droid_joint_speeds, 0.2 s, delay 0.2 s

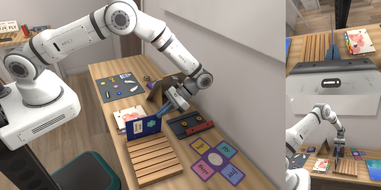R joints 44 62 73 -15 94 -14, 377 -389 152, -70 32 -64, 42 91 0, 2. Torso joints 602. Base. Camera -20 -723 669, 53 58 -62, 73 -68 -2

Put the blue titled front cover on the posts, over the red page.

[0.23, -0.13, 0.30, 0.57, 0.08, 0.55, 1.00, 0.000, 0.000, 0.000, 0.00]
